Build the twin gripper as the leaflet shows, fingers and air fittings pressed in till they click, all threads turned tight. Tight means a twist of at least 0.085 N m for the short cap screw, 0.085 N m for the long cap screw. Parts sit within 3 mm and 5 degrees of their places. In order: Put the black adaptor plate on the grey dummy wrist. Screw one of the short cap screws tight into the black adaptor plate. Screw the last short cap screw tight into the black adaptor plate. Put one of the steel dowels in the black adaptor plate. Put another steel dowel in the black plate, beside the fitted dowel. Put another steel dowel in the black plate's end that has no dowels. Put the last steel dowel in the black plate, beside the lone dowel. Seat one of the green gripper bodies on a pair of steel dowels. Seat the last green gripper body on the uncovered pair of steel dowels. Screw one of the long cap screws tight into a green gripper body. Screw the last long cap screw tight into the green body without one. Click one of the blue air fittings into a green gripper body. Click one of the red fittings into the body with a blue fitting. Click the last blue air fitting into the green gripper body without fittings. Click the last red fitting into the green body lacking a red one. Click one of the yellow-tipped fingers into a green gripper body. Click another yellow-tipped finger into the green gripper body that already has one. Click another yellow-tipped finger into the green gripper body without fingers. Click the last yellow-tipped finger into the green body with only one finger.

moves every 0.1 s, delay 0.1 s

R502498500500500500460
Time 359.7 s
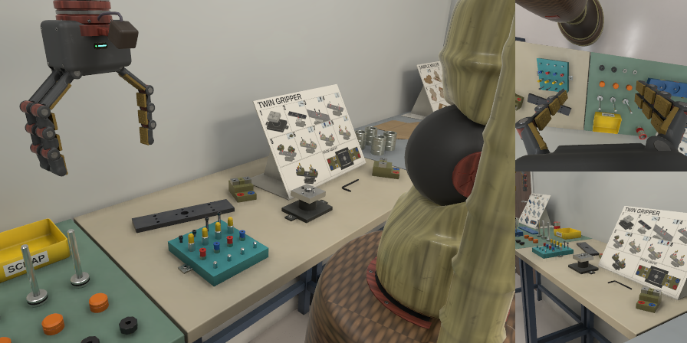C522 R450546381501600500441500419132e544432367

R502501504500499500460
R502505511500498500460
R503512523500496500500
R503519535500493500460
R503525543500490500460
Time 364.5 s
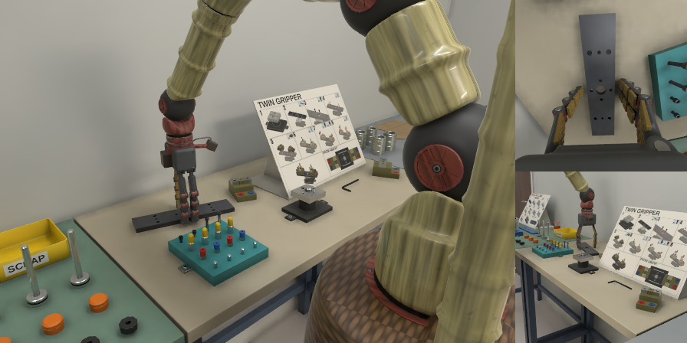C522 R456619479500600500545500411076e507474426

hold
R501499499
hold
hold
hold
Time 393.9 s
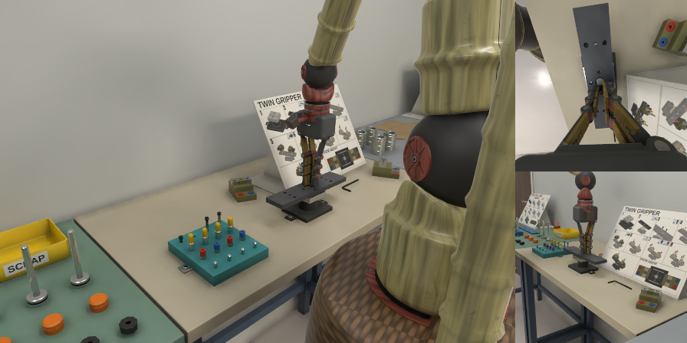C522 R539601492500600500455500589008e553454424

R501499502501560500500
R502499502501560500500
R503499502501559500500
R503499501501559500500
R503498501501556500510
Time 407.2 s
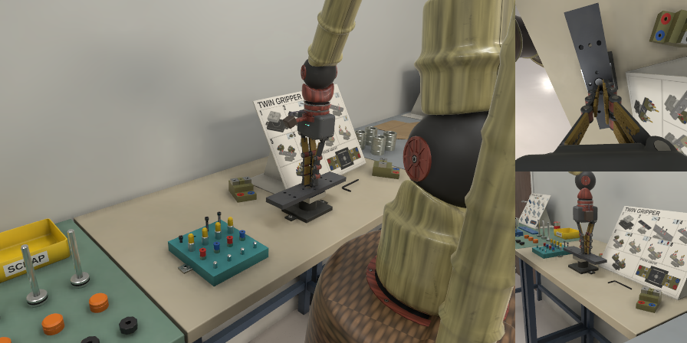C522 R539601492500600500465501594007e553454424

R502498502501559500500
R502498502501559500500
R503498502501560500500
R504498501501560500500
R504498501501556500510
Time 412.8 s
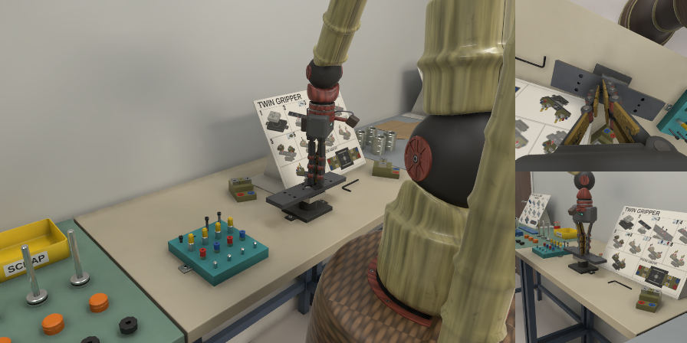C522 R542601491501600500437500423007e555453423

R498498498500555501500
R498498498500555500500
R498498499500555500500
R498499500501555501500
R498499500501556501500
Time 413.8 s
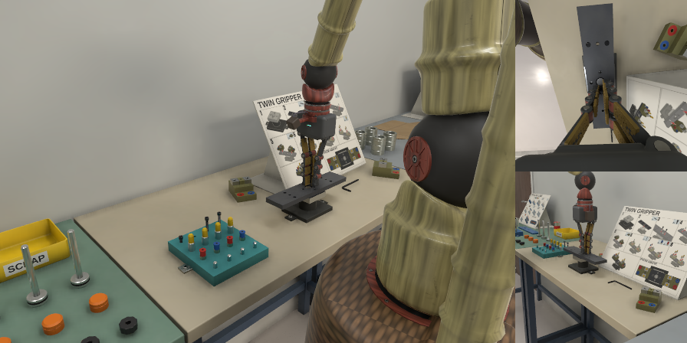C522 R539601492500600500459500591007e554454423

R501499502501555500500
R502499502500553500500
R502499501500541500500
R502499500501527499500
R502499499501514499500
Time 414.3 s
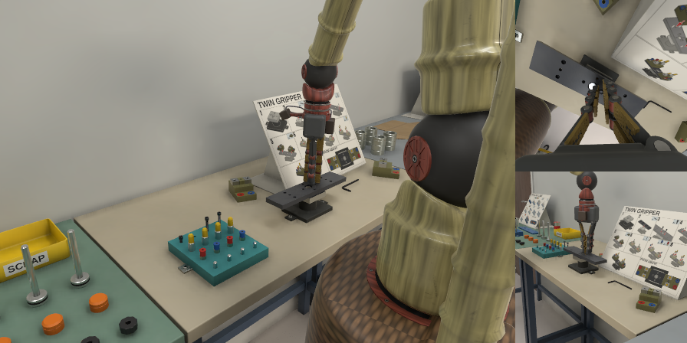C522 R539601493500600500537500593007e554454424

hold
hold
R500498499500500500500
hold
hold
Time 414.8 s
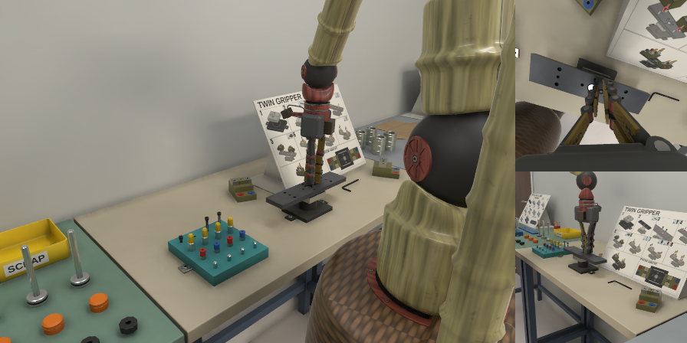C522 R539601493500600500541500591007e553454424

hold
R501498499500500500510
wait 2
R501498498
R501498498
hold
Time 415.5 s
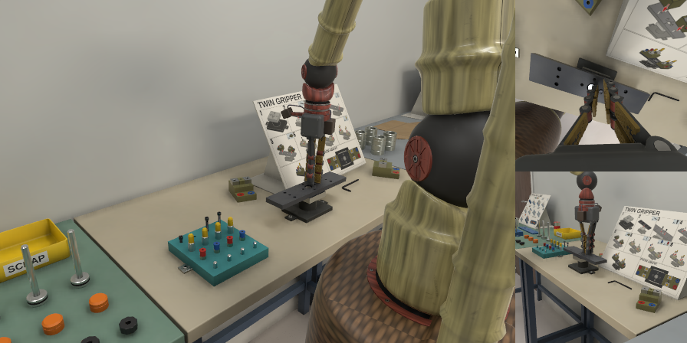C522 R540601493500600500541500591017e554454424

hold
hold
R500490498
R498482497
R491478493500496500500
R483480485500490499500
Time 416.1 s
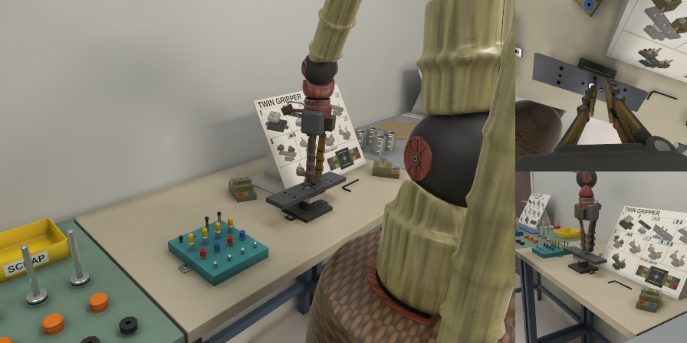C522 R539597493500600500540500592017e554451420

R471487478500481499500
R462495471500472500500
R458499468499464500500
R457499467499459500500
R456499467499455501500
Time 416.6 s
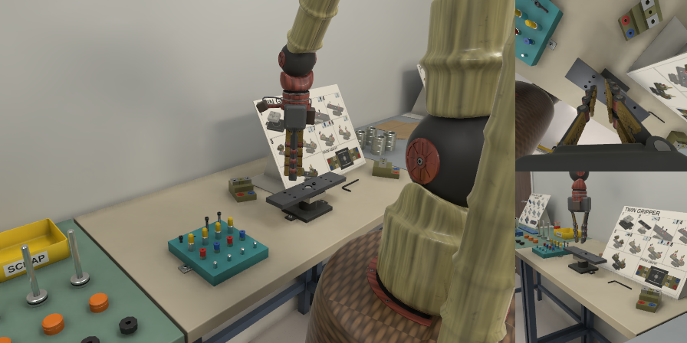C522 R519593478501600500486500599017e546448411

R456500466499452501500
R457499467500451501500
R457499467500451501500
R457499467499451500500
R457500467499451500500
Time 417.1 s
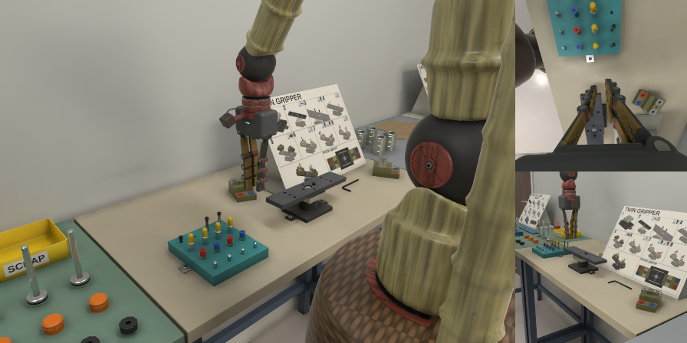C522 R498593463501600501419500559017e537447403

R456500468499451501500
R456500467499453501500
R456500467499457501500
R457503468499461501500
R462511472499468501500
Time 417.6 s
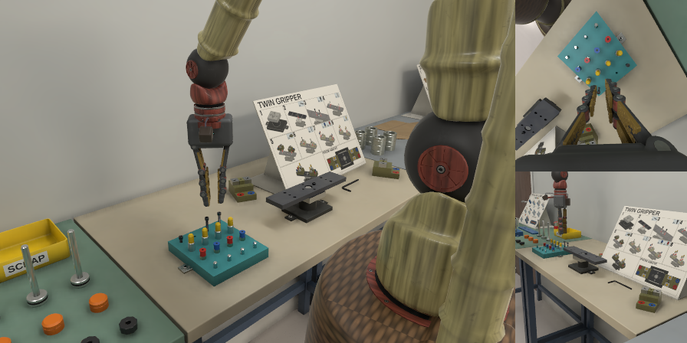C522 R472594444501600501404501473017e526448398

R470521477499476501500
R481529485499487501500
R490533492
R497529497
R500521499500500501500
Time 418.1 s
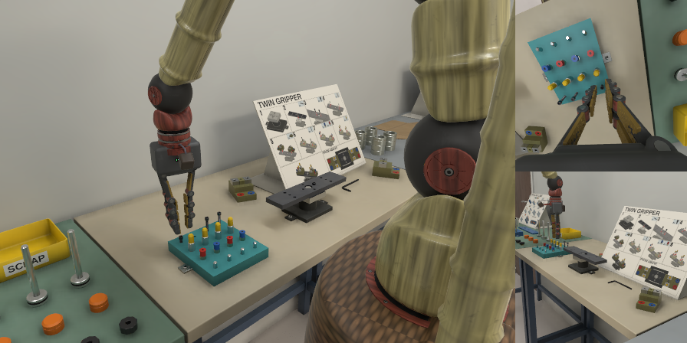C522 R462607437501600500412501452017e514457400

R501511500
R502504500
hold
hold
hold
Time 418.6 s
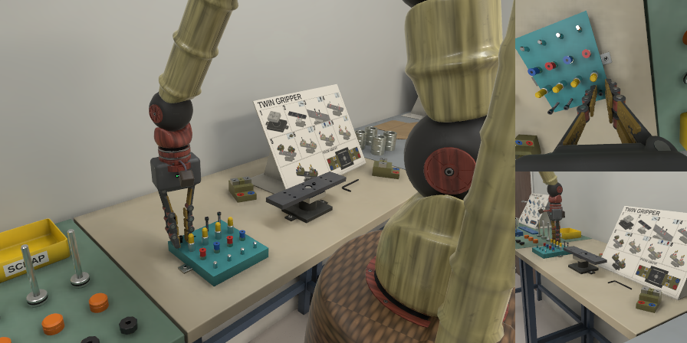C522 R462612437500600500412501452017e513458401

hold
R502499502
hold
R502499501
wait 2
R501497500500500500482
hold
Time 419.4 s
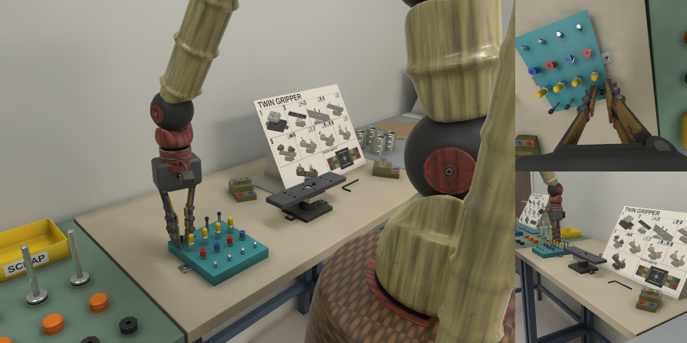C522 R462612438500600500412501452017e513458401

R501497500
hold
hold
hold
hold
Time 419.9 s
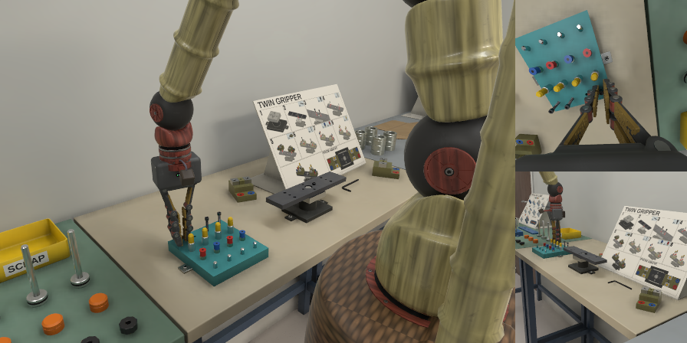C522 R462612438501600500412501452009e513458401

hold
R502491500
R502481500
R505467503
R511459506500498500500
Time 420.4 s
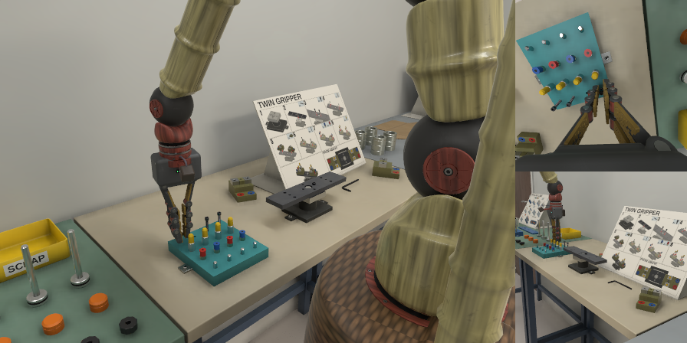C522 R463607438500600500412500452008e517454399

R520461513499489500500
R528471520499479500500
R537483526500468499500
R542491530501459499500
R543495530501454499500
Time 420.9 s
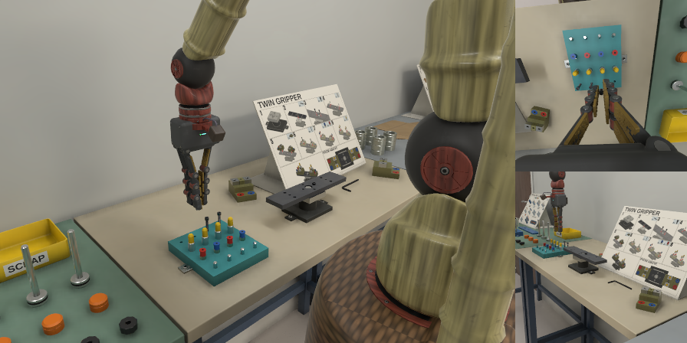C522 R478592449499600500442499419008e531447398

R543496529501453499500
R541497528501452499500
R540497527501452499500
R539497526501452498500
R539497526501452499500
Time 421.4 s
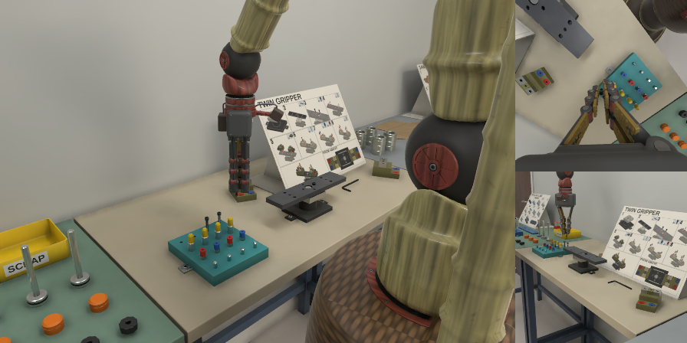C522 R497591462499600499517499401008e540446403

R539497527501452499500
R540497528501452499500
R542496529501453499500
R543496529501455499500
R541497527501461499500
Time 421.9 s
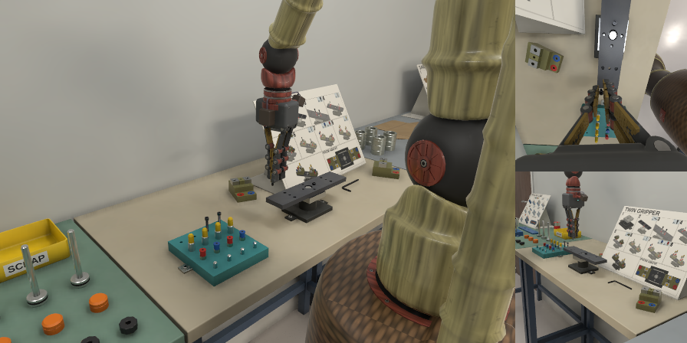C522 R518589477499600499586500449008e548446410

R536499524501468499500
R528505518501478499500
R519512511501487499500
R509516506501494499500
R503515501
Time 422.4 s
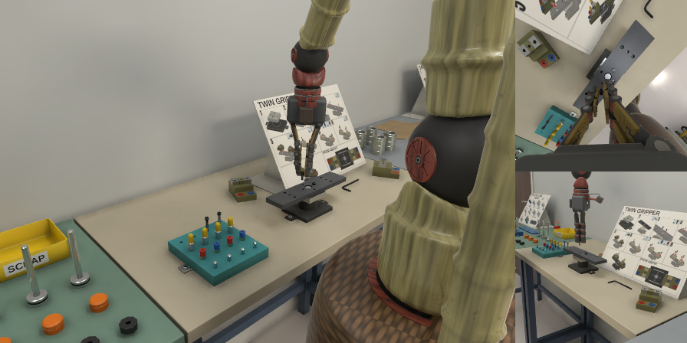C522 R533594487500600499600500491008e552449417

R501510499
hold
hold
hold
hold
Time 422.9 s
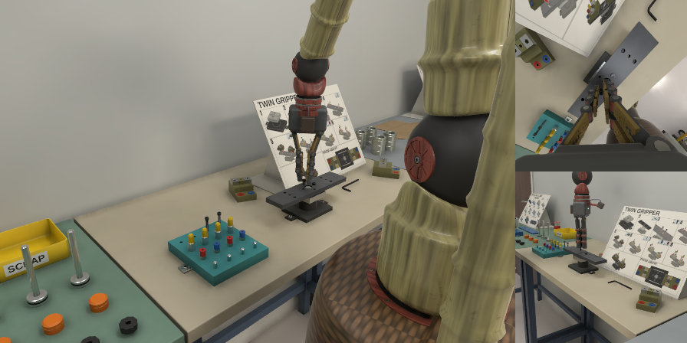C522 R534597487500600500600500491008e551451418

hold
hold
R500498498
R499498497
hold
hold
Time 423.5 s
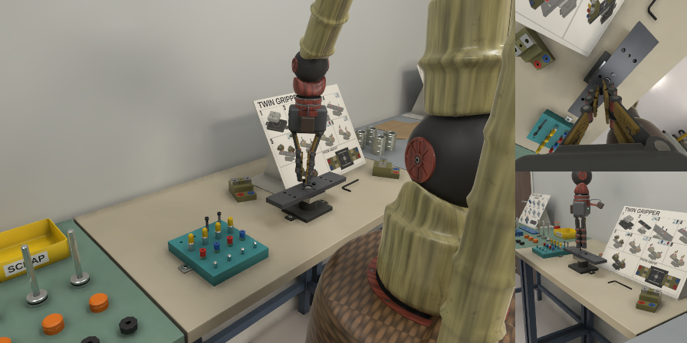C522 R533597487500600500600500491008e551451418

R500498498
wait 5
R501499499
R500501499
R500502499
R500503499
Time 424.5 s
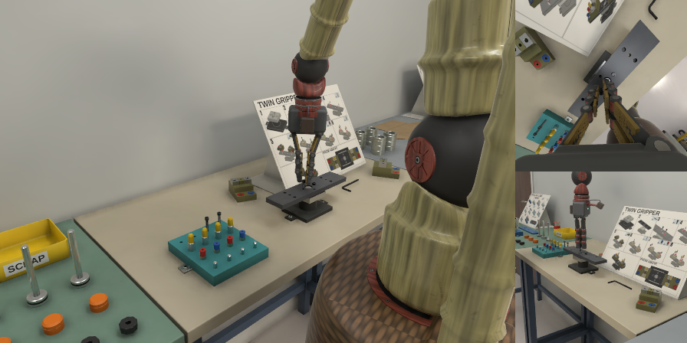C522 R533597487500600500600500491008e551451418

R500503499
R501504498
R501504498
R500504498
R500503498
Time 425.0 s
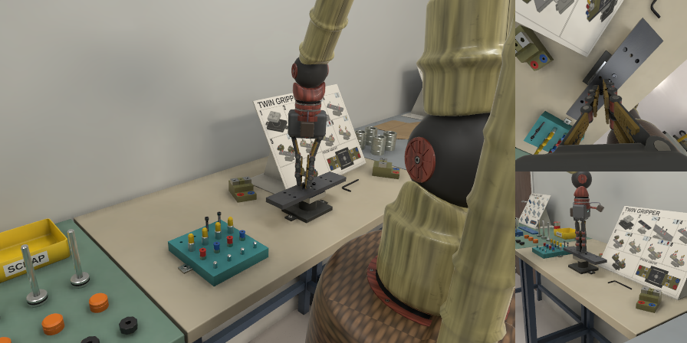C522 R533601487500600500600500491008e551452420

R500503499
R500502499
hold
hold
R502501498501519500500
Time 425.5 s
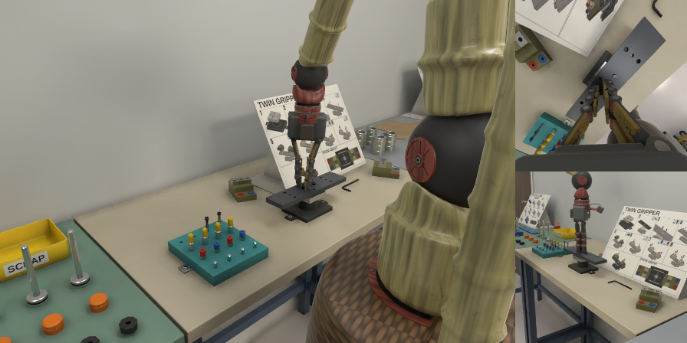C522 R533601487500600500599500488008e551453421

R503501498501540500500
R504501497500552500500
R504501496500557501500
R503501496500560501500
R502501495500560500500
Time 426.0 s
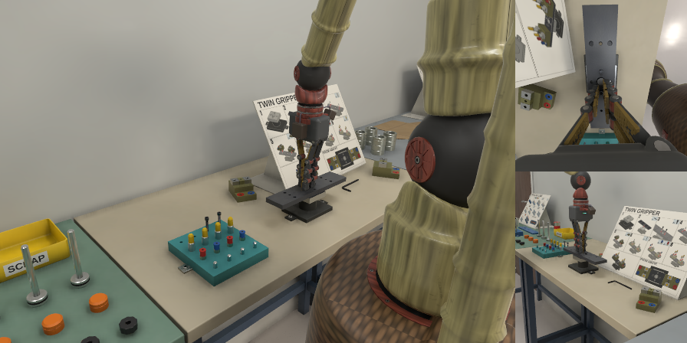C522 R534601486499600500554501416008e552452420

R502500495500560500500
R501500495500560500500
R500500495499560500500
R500500495500560501500
R499500496500560501500
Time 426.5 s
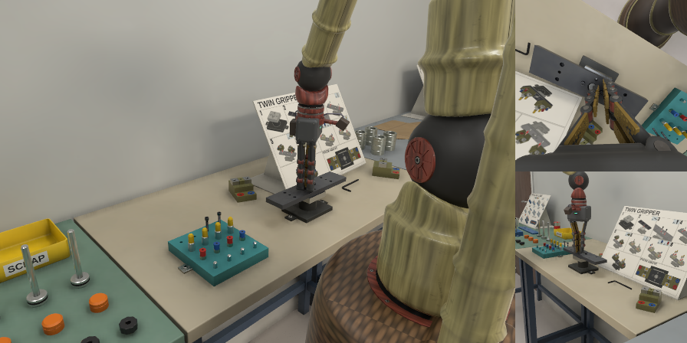C522 R534601484500600501441501419008e552452419

R498500496500560501500
R498500497499560501500
R498500498499560501500
R497500498500560501500
R497499499500560500500
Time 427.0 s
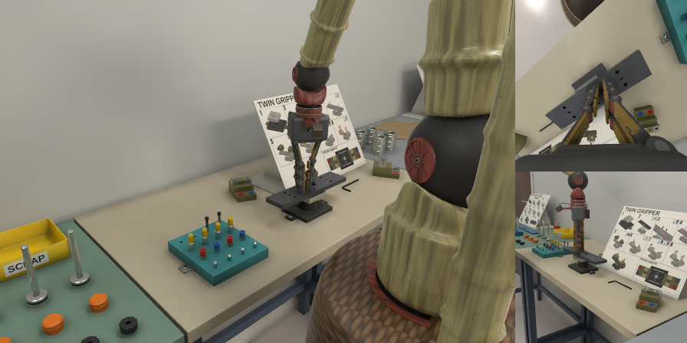C522 R533601483500600500401500515008e551452418

R498499500500560501500
R498499500500560501500
R499499501500560501500
R499499501500560500500
R500499502501560500500
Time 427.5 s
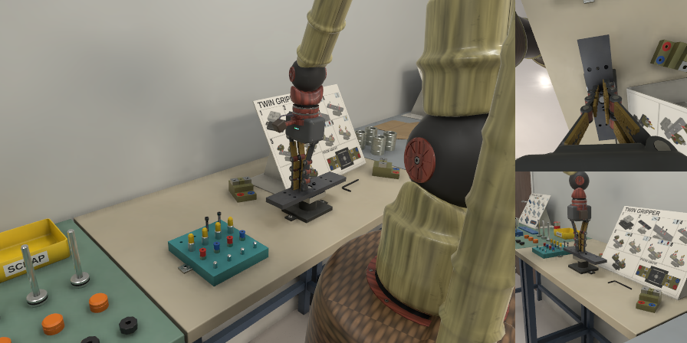C522 R531601484500600500457500590008e550452419

R501499502501560500500
R501499502500560501500
R502499502500560501500
R503499501501560500500
R503498501500557499510
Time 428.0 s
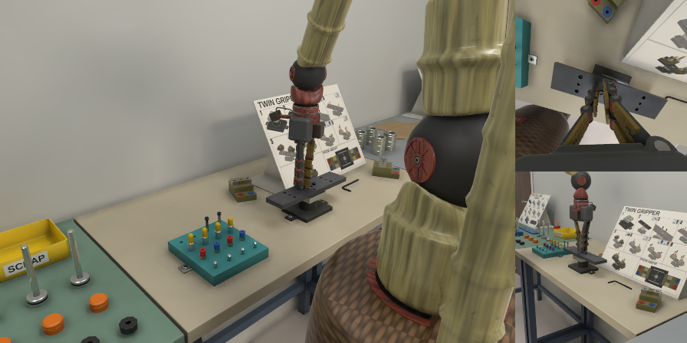C522 R532601486500600500569500573008e550453420

R503498500500540500507
R502498499500521500500
R501498498501508499500
R500498499
R499498499500500500500
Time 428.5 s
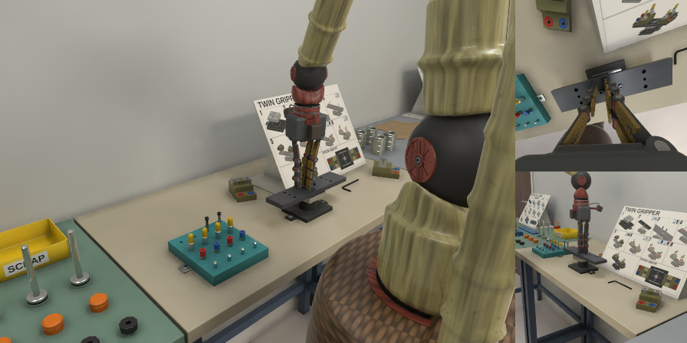C522 R532601486500600500587500550015e550453420

R500498499
hold
hold
hold
R499498497500481500500
R499498497500461500500
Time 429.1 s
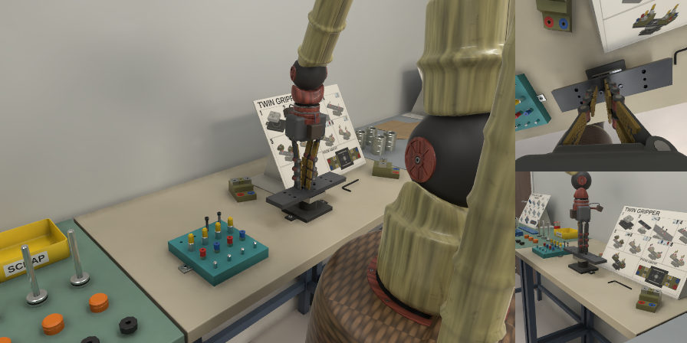C522 R532601486500600500581500558015e550453420

R499499496500448500500
R499499496501443500500
R499498495501441499500
R500498495500441499500
R501498496500441500500
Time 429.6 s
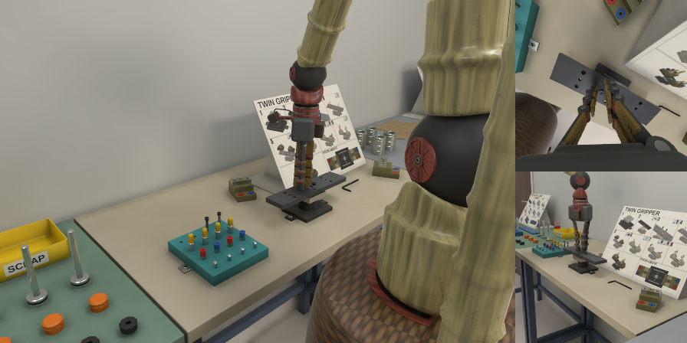C522 R531601485500600501503499600015e550452419

R502498497500441500500
R502498496500441500500
R502498496500440499500
R503498497500440499500
R503498498500441499500
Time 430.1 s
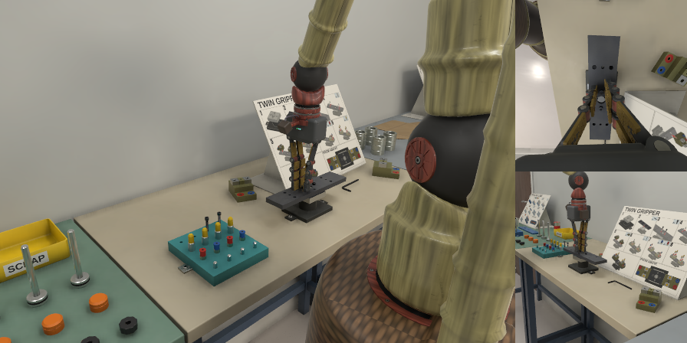C522 R532601483500600500408500539015e551452418

R504499498500441500500
R504498499500440500500
R504498500500440500500
R503498501500441499500
R502499501500441499500
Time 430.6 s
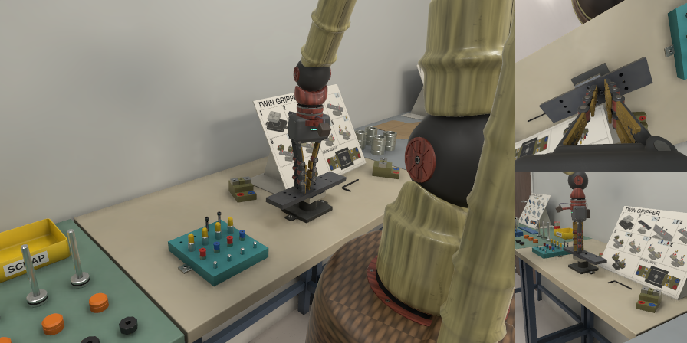C522 R534601484500600500423500436015e551452419

R501498501501441500500
R501498502501441500500
R501498502500440499500
R501498502500440499500
R499499502500441500500
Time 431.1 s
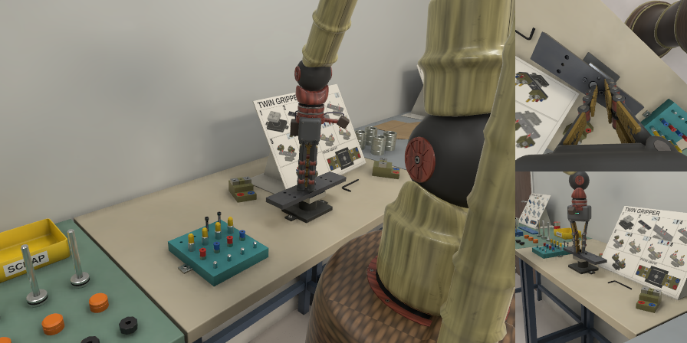C522 R535601485500600500511500401015e551452419

R499499501500441500500
R498498501501444500485
R498498500501460500500
R499498499500479500500
R500499498500492500500
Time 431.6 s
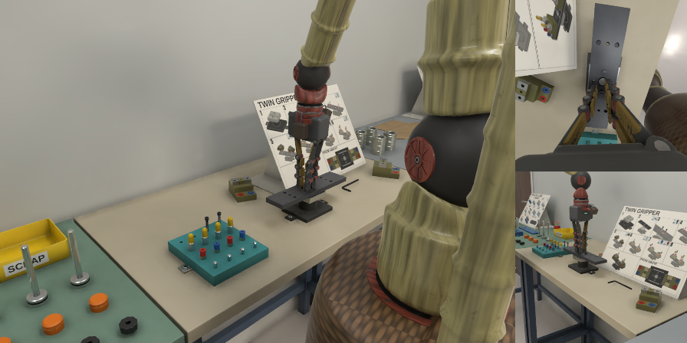C522 R534601486500600500584500446015e551452420

hold
hold
hold
hold
R501499498500520500500
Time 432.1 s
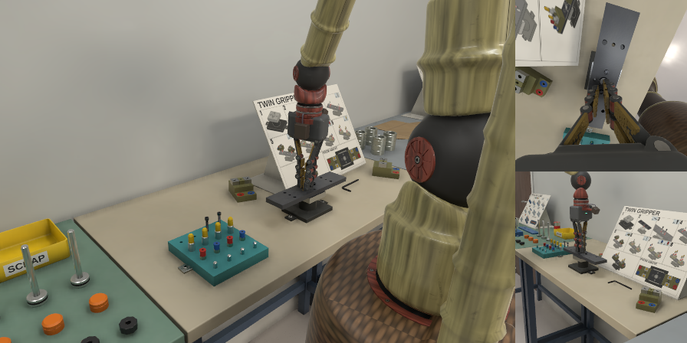C522 R534601486500600500586500450009e551452420

R502499497500540500500
R503499496500552500500
R502499496500556500500
R502499496500559500500
R501499496500559500500
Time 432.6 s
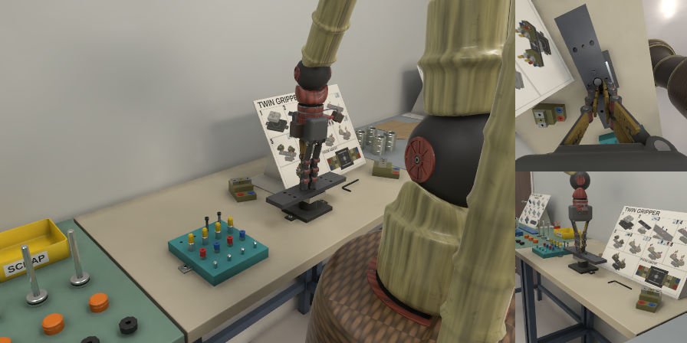C522 R534601485500600500524500403008e551452419

R500499496500559501500
R500499496500560501500
R499499496500560501500
R499499497500559500500
R498499497500559501500
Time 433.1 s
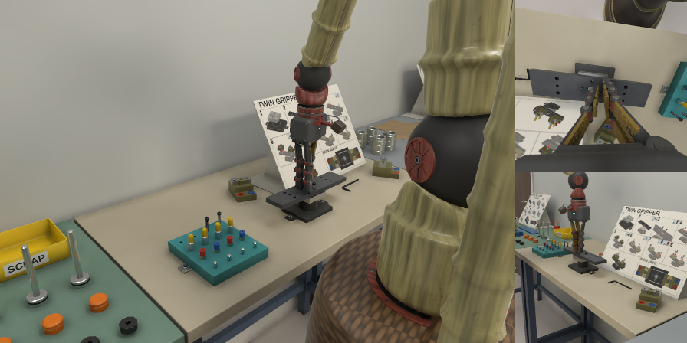C522 R534601484500600500418501443008e551452418

R498499498500560501500
R498499498500560501500
R498499499500560501500
R498499500500559501500
R498498500500559501500
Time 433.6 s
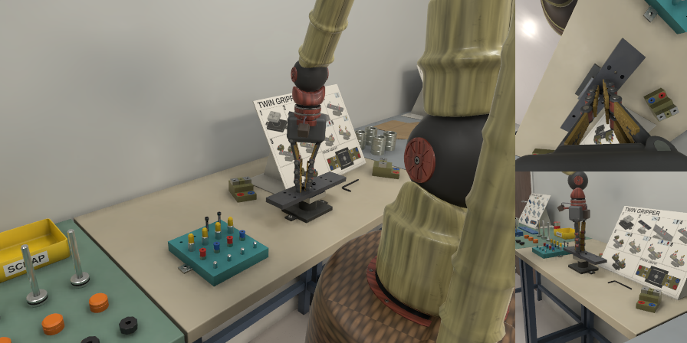C522 R532601483500600500407500537008e551452418

R499498501500560501500
R499499501500560501500
R500499501500560500500
R501499502500559500500
R501499501500559500500
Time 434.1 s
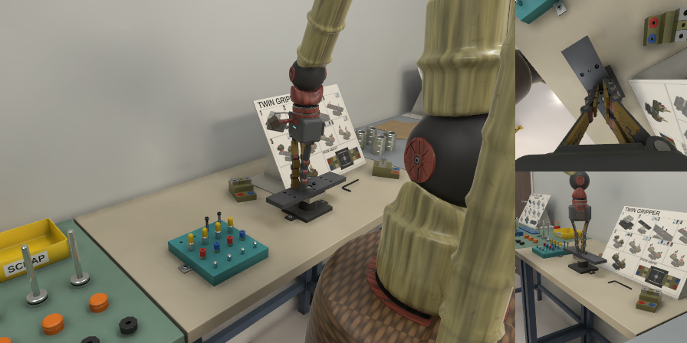C522 R531601485500600500490500600008e550452419

R502499501500560500500
R503499501500560500500
R503498501500556500510
R502498500500539500507
R502498499500521500500
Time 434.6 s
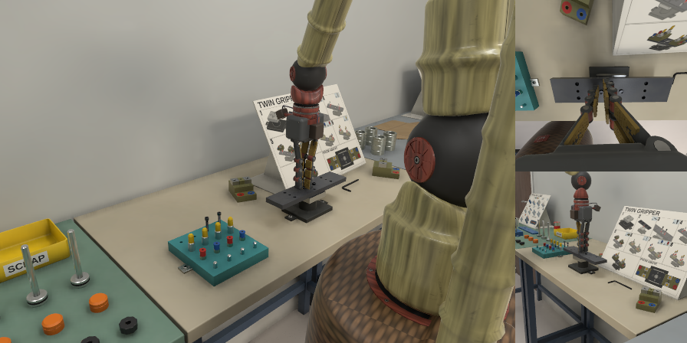C522 R532601486500600500584500555009e550453420

R501498498500508500500
hold
hold
hold
hold
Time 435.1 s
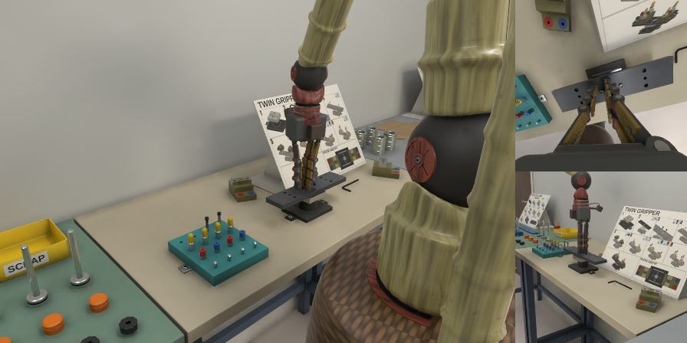C522 R532601486500600500587500549015e550453420

hold
R500498498501481500500
R499498497501461499500
R498498496500448499500
R498498496500443500500
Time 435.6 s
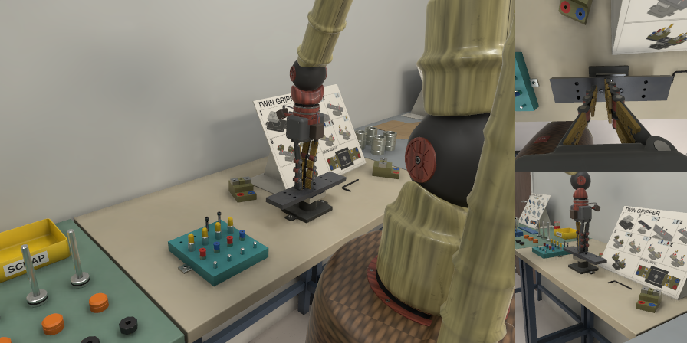C522 R532601485500600500546500589015e550452420

R499498496500441500500
R501498496500441500500
R501498496500441500500
R502498496500441500500
R502498496500440499500
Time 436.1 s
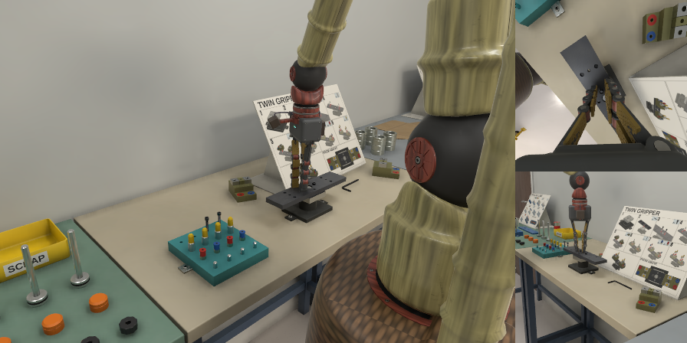C522 R532601484500600500452500588015e550452419

R502498496500440499500
R503499497500441500500
R504499498500441500500
R504498498500441500500
R503498499500440499500
